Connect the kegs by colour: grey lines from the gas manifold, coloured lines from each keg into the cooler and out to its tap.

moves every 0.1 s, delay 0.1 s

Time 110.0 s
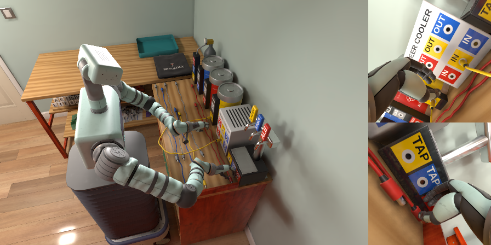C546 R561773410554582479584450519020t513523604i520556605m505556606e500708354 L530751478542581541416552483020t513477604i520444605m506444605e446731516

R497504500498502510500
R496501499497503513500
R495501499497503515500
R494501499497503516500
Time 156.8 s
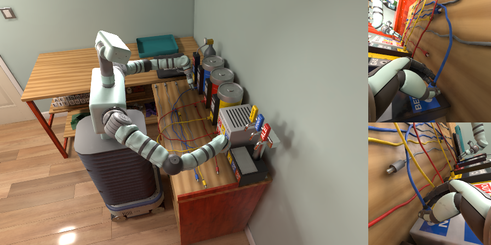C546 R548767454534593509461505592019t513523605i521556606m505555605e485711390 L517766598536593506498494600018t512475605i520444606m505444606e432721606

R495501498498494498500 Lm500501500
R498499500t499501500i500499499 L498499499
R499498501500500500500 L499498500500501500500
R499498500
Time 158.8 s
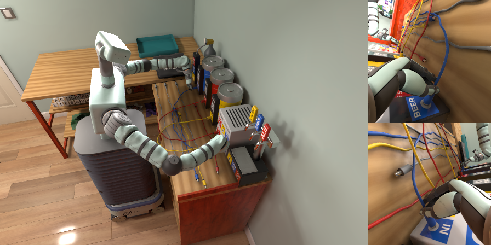C546 R547768454535593509459507591004t513530606i521548607m506546607e485710390 L516766597536593506501493600003t512471606i521456606m506455606e432721606

Rt501510497i498493498m500494497 Lt504465482i494518491m498516490
Rt502521492i496489496m499489495 L501498500t505463479i493519490m498517489
R503498500t502522492 L504498500i493517491
R506498501t502521492 L507497500t505465480
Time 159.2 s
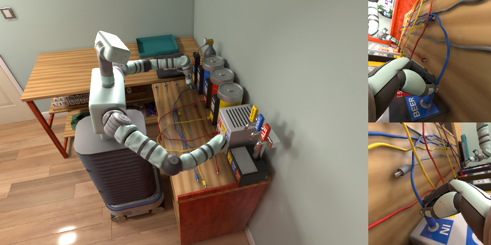C546 R547768454535593509459507591002t512531605i520546606m506545606e486710390 L516767597536593506501493600000t512466604i520459605m505456605e433721606

R510498503t502523491i497489495m499489495 L511497501500500500500t505467481i494516492
R513499503t503526489i497487495m499487494 L513498502
R512499503t503529486i497485493m498485492 L513498501
R510499502t503531484i497483492m497484491 L510498502
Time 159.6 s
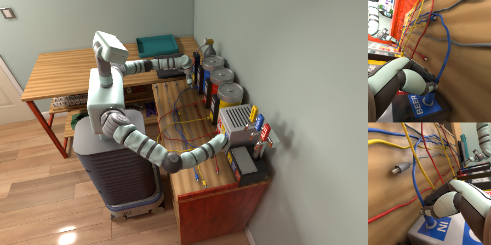C546 R550767454535593509458507591002t514532605i520546606m507546606e487710393 L519766597536593506501493600000t515463604i521456606m505456605e437720604

R508498501t503534482i496482492m496482490 Li493520490
R509498501t504536479i495481491m497480489 L509497504
R509500500t504536479m497480488
R510501500 L509499505t502471482
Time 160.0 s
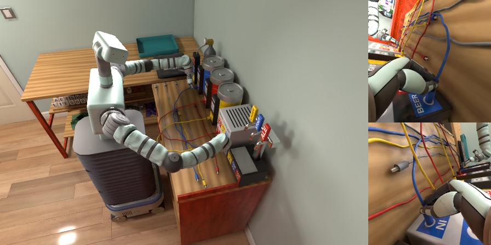C546 R550766454535593509458507591001t515533605i520546606m506547607e488710394 L519765597536593506502493600000t516462603i521456606m505455606e437720604

hold
R509502501 L509500504
L510500503
R508501502 L509499502
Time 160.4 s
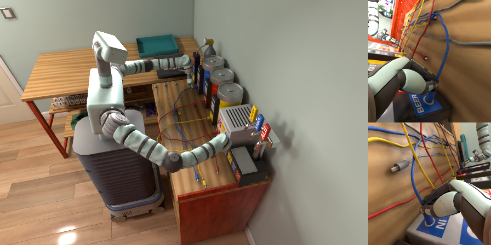C546 R550766454535593509458507591001t515533605i521545606m507547607e488710394 L519765597536593506502493600000t516462603i521456606m505454606e438720604

R504501501 L506499501
R499501500 L501500500
R497501500 L499500500
R497501500 L499499500
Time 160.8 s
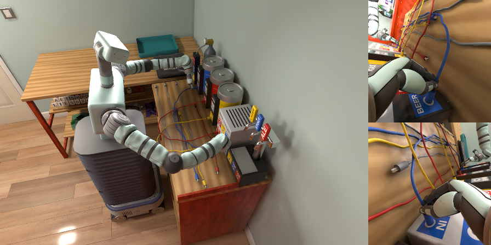C546 R549766454535593509459507591000t515533605i521545606m506546606e487710392 L519766597536593506501493600000t515462603i521456606m505455605e435720605

R499500500 L500498500
R500500500 L501498501
R501500500 L502498501
hold
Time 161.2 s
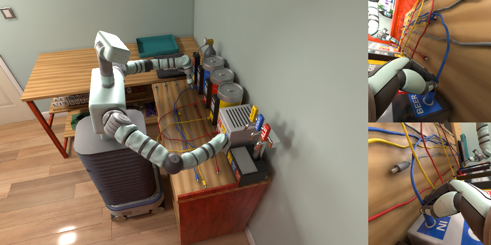C546 R549767454535593509459507591000t515533605i521545606m506546606e487710392 L519766597536593506501493600000t515462603i521456606m505455605e435720605

hold
R499500500t502532482i496484492m497483489 L499498500t502475485i494518491m499515491
R498500499t500517492i498494496m498493494 L497498500t500490494i497507496m500505496
Rt499497498i500505499m499505498 L497498500t498508500i499493499m500493499
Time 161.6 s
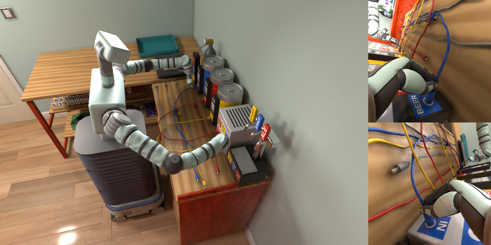C546 R549767454535593509459507591001t514533605i519547606m506547606e486710391 L518766597536593506501493600000t515462603i521456606m505455605e434721605

R498498500t498490500i501509500m500509499 L496496499t497515502i500487500m500489500
R495492500t498488500i501510500m500509500 L491488498t497517502i500488499m500489500
R492484498t498490501m500506501 L487481497t498511501m500494501
R489479497t499496500i500502499m500502500 L485478496500498500500t499503500i500498500m500499500
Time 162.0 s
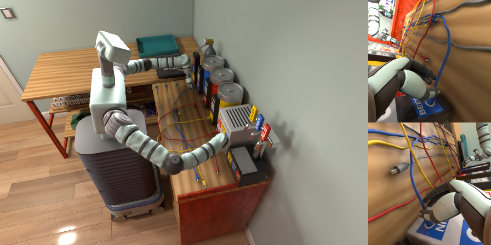C546 R548764454535593509459507591021t513523604i520556605m505556605e486708389 L516762597536593506501493600022t513478604i520444605m505444605e431719608

R488476498t500500501i500499500 L485478497500496500500t500499500i500501500
R488475499501503500500t500501500m500499500 L487483500499491499500m500501500
R487476502501506500500 L489490504498484499500i500501500
R486481508501511500500 L489495508498479499500
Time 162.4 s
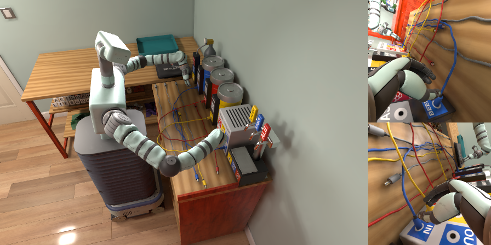C546 R543754454536593508463507593020t512523605i520556605m505556605e483702383 L510755597536593511486494599020t512477604i520444605m505444605e421717613

R486487515501517500500 L488497512498476499500
R485493522502521500500 L487498514498475499500
R483498528502522500500 L485499515498475499500
R482499532502523500500 L484499516498474498500
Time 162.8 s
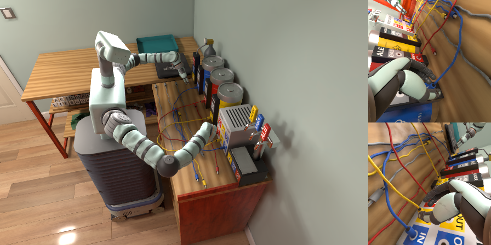C546 R537751463537593498492505600020t512523604i520555605m505555605e483698382 L504754604531593521450497587020t513477604i520444605m505444605e409714617

R480499534503523500500 L484499517498474498500
R480498535503523500500 L484499516498474499500
R481498535503523500500 L484498515498474499500
R481498535503524499500 L485498515498475498500
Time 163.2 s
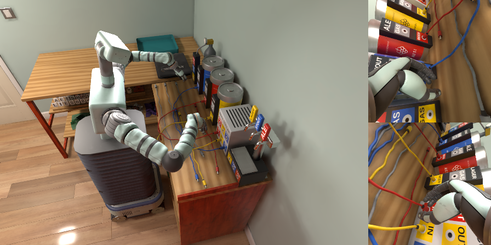C546 R528751481535593488531501595020t512523604i520555605m505555605e488701391 L497755612522593530417501556020t513477604i520444605m505445605e398709619

R481499534502524499500 L485498515498475498500
R481499534502524500500 L485498516498474499500
R481498534503524500500 L485499516498474499500
R481498534503524500500 L485499515498474499500
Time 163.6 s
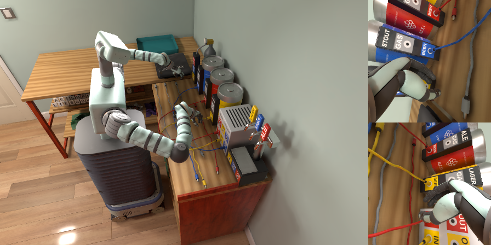C546 R521751494530593480559498581020t512523604i520555605m505555605e495709409 L491755619513594533403504525020t513477604i520444605m505445605e391705620

R481498534502523499500 L485498514498474499500
R481499533502523499500e503507557 L488498512498475499500
R481499532503524499500 L491500509499478499500
R483498529502523499500 L494507505499484499500
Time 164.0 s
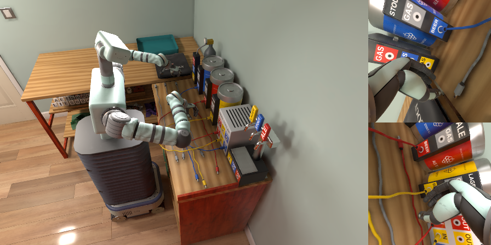C546 R513751509522594474584496555020t512523604i520555605m505555605e497713434 L486755625502594533401506489020t513477604i520444605m505445605e389708619

R485497525502522499500 L496514501500490499500
R489498519502520499500 L498519500500495500500
R492498512502516499500 L499520499
R495499506502510500500 L500516498
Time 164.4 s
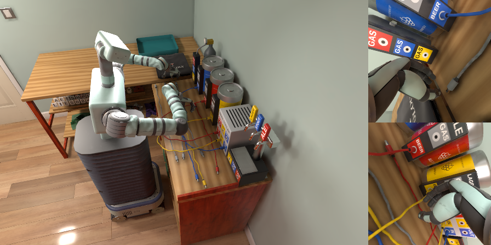C546 R508751519515594470596494528020t512523604i520555605m505555605e493713451 L485763626499595532402506479020t513477604i520444605m505445605e389715617

R498499502501505500500 L499512498
L499505498
hold
hold
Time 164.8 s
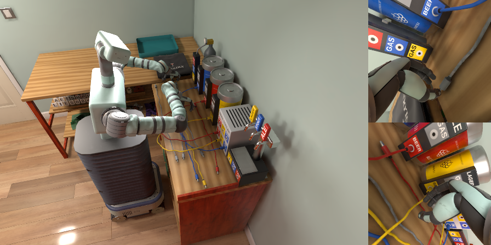C546 R507751520513595470597494523020t512523604i520555605m505555605e493713453 L485767626499595532402506479020t513477604i520444605m505445605e389717617

hold
hold
hold
R499498498 L500497499
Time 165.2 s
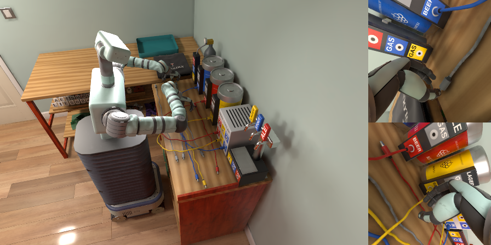C546 R507751520513595470597494524020t512523604i520555605m505555605e493713453 L485767626499595532402506479020t513477604i520444605m505445605e389717617

R498498497
hold
hold
hold
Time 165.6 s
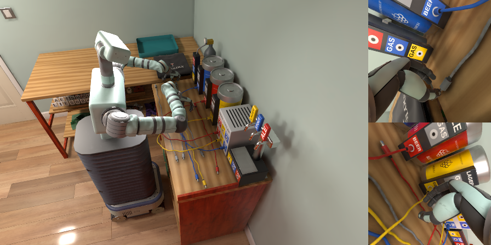C546 R507751519513595470597494524020t512523604i520555605m505555605e493713453 L485767626499595532402506479020t513477604i520444605m505445605e390717617

L501499498
L502502497
L503508497
L503512497500499499500
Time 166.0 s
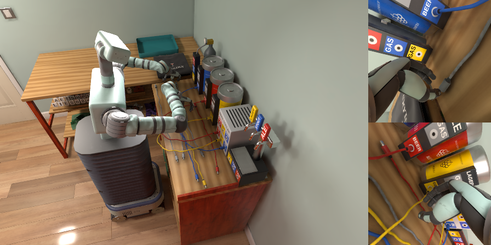C546 R507751519513595470597494524020t512523604i520555605m505555605e493713453 L486770625499595532402506479020t513477604i520444605m505445605e391719616

L502514497
L500514498500500500500
L499509499
L499504499
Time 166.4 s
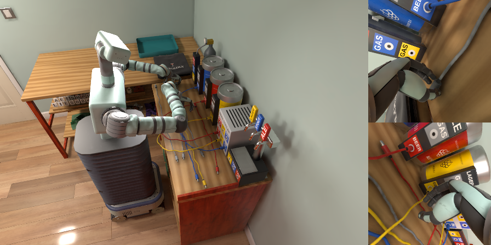C546 R507751519513595470597494524020t512523604i520555605m505555605e493713453 L487775625499595532403506479020t513477604i520444605m505445605e391723614

hold
hold
hold
Lt501498500i500502500m500503500
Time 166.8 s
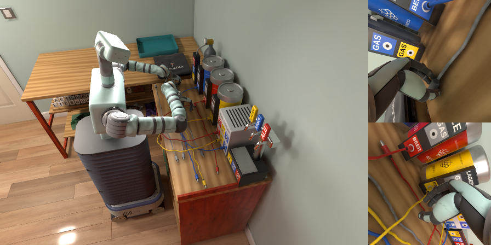C546 R507751519513595470597494524020t512523604i520555605m505555605e493713453 L487776625499595532403506479020t512477604i520444605m505445605e391724614

Lt501495500i500504500m500505500
Lm500505500
L499500499t501495500i500505500m500505500
Lt500501500i500505500m500500499
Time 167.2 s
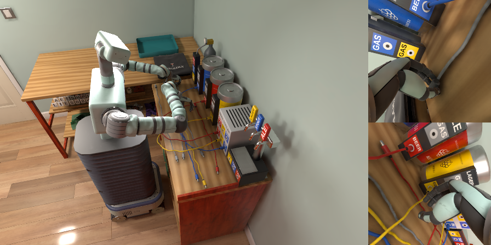C546 R507751519513595470597494524020t512523604i520555605m505555605e493713453 L487775625500595532403507479014t512474605i520446606m505448606e392724614

Li500506500
Li500507499m500499499
Li500508499
Lt501493498i499505498m500502499
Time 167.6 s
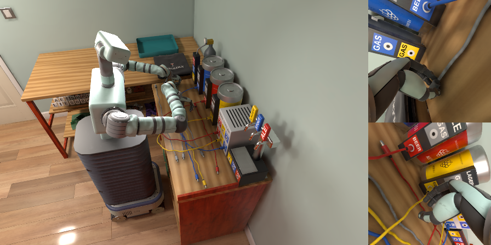C546 R507751519513595470597494524020t512523604i520555605m505555605e493713453 L487775625500595532403507479015t512476605i520449606m505448605e392724614

Lt502483495i498508497m500506498
Lt503475491i498512495m500510496
Lt503476490i498514494
Lt503477491m499510496
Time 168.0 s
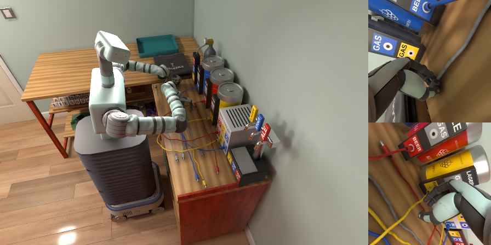C546 R507751519513595470597494524020t512523604i520555605m505555605e493713453 L487775625500595532403507479010t512472604i521449606m506449604e391724614

hold
hold
Li497513495
L498500499
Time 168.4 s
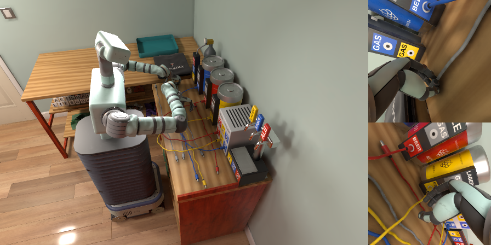C546 R507751519513595470597494524020t512523604i520555605m505555605e493713453 L487775624500595532403507479010t512472604i521450605m505449604e391724614

R501498495 L498498499
R502498487 L498495500
R505498471e510492474 L499487499
R509498454500501500500e514486458 L499478498t502484494i498510497m500507497
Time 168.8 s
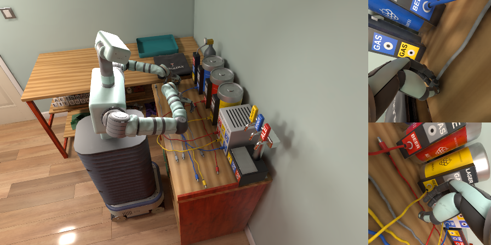C546 R508751513514595470597493524020t512523604i520555605m505555605e495711447 L487773625499595532403506479010t512472604i520450605m505449604e391722615

R512498442 L499473498
R513499435 L499471498
R513499433 L500470499500500501500
R513499434 L500470500500501503500
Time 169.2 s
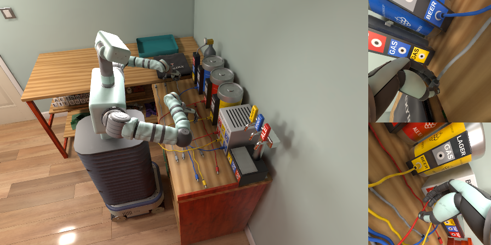C546 R514751486514595471597493523020t512523604i520555605m505555605e497709419 L487762624499595532402506479011t512473604i520450606m506449604e391715617

R513499434 L501470500499501503500
R513499434e476499434 L500471500499501503500
R512498440e473496441 L500473499500501503500
R511498448 L500476499
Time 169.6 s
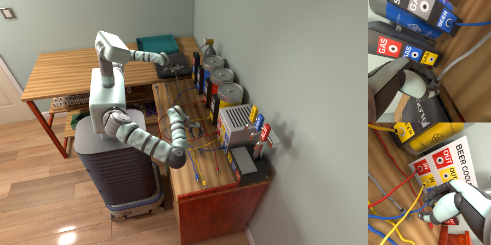C546 R519751458513595471597494523020t512523604i520555605m505555605e487707391 L487750625495595531402501480011t512473604i520450606m506449604e393706620

R507499465 L500483500500500501500
R503499482 L499491500
R501499494
R500499499
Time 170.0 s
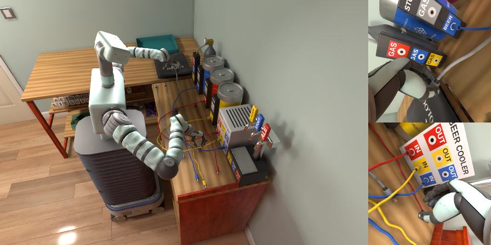C546 R521751448513595470597494523020t512523604i520555605m505555605e481704382 L487745625494595531402500480011t512473604i520450606m506449604e394703621

hold
hold
Lt503483495m499507497
hold
